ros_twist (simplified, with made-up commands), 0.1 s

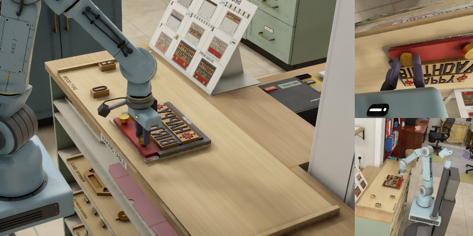R 355 -155 53, 1 0 -100, -4 100 0, 28. Camera -199 -1320 860, 43 75 -51, 88 -48 3

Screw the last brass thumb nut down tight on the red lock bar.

twist: {linear: {x: 0.031, y: -0.009, z: 0.000}, angular: {x: 0.08, y: -0.04, z: -1.82}}
gripper: {position: 0.000}
